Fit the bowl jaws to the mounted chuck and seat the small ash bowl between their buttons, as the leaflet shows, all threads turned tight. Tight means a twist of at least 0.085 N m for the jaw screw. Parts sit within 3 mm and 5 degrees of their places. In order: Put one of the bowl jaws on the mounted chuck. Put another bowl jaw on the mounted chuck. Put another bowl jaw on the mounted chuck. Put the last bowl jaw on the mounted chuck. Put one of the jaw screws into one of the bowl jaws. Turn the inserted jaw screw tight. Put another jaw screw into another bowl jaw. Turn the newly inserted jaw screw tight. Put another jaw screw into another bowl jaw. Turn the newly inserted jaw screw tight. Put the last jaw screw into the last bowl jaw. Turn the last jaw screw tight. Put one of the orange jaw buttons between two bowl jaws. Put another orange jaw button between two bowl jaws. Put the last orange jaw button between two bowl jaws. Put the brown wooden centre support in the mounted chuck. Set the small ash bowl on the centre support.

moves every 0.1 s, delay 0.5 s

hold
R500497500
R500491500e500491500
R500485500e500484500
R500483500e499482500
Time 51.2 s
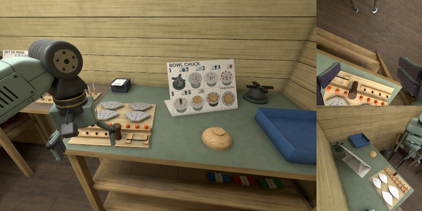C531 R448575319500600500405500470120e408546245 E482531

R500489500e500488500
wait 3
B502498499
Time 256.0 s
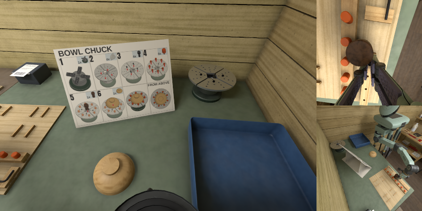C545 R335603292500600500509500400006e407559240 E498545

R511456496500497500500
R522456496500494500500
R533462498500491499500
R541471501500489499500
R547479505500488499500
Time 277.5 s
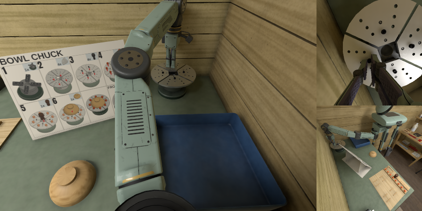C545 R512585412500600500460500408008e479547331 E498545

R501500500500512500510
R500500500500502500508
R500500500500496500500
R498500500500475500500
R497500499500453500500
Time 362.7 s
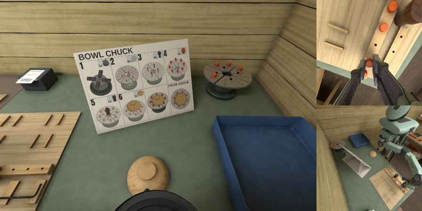C545 R342597292500600500540500408015e409555234 E498545

R562489523
R563490522
R562492522
R562492523
R563493524
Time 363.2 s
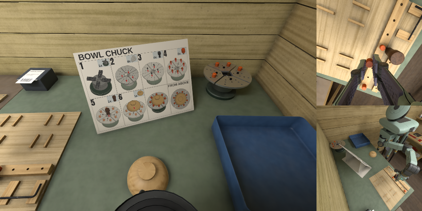C545 R367587301499600500539500408015e412548226 E498545

R562494523e499493517
R563494523e496499523
R561495523e497497527
R561495523e496499533
R562495523500500499500e496501539
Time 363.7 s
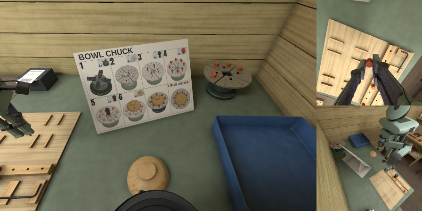C545 R400582313499600500539500408015e414542226 E498545

R564496523e500497542
R563496523e501501548
R561496522e505498549
R562497523
R561497523
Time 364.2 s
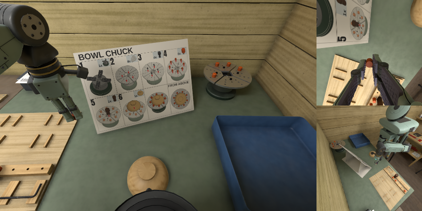C545 R434579326499600500540500408015e413539238 E498545

R562496523e519496554
R562497523e522499555
R562498523e527501556
R563497523e532502556
R561498522e536499549
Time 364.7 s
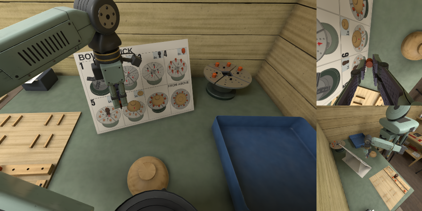C545 R468577338500600499540500408015e416536263 E498545

R561499523e542499547
R561499523e545506547
R561499523e548505542
R562499523
R562500523
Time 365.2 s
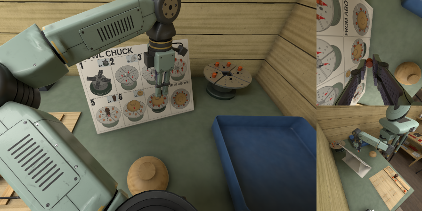C545 R501575350500600499540499408015e430535293 E498545

R561500523
R561501524
R562501524
R561502523
R557503522
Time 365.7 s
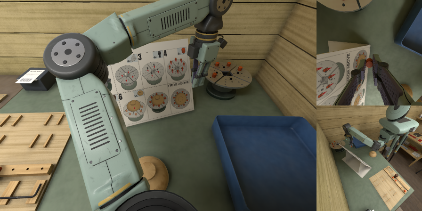C545 R535574362500600499540499408015e456535317 E498545

R548504519
R539505516
R527506512
R515506508501500500500
R507504506
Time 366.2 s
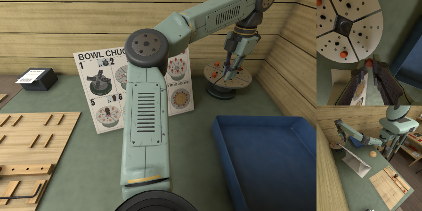C545 R568575374500600499540499408015e490536328 E498545

hold
R500500501
hold
hold
hold
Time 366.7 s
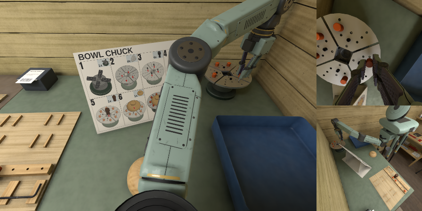C545 R584578380500600499540500408015e514540328 E498545

R500501500
R501503500
R501505499
R500506499
R500505500
R500505500
R500506500
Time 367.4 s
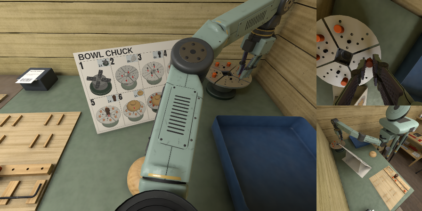C545 R585578380500600500540500408015e515541328 E498545

R500507500
R500506500
R500506500
hold
hold
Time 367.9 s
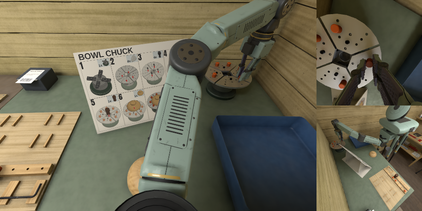C545 R585581380500600500540500408015e514542329 E498545

R500501501500500500510
hold
hold
hold
R500498500
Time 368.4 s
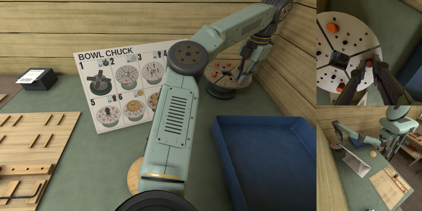C545 R585584380500600500540500408015e513543330 E498545

R500492500
R499484499
R494477497
R484474494500500500506
R467475489
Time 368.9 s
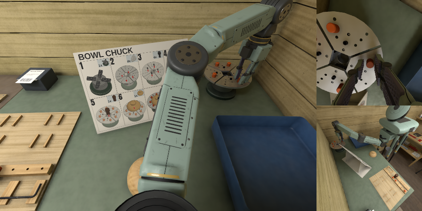C545 R585584380500600500540500408026e513543330 E498545

R451479484500499500500
R442484481
R439490479499498500500
R437495478
R437497478
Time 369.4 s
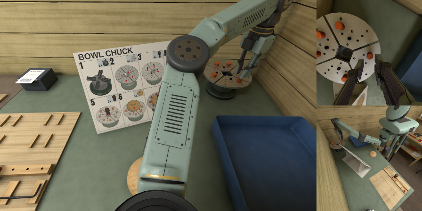C545 R582575379500600500539500408026e511539328 E498545

R437498478499499500500
R437500478499498501500
R436502478
R437503479498499500500
R437504479498499500500
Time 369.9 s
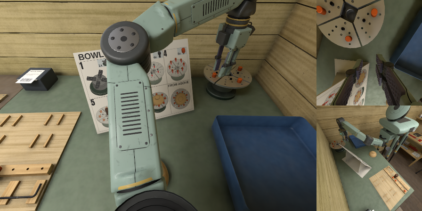C545 R552567369501600501542501409032e477532324 E498545

R437504478499499500500
R436505478499498501500
R437505478
R437506479499499500500
R437507479499499500500e469511450
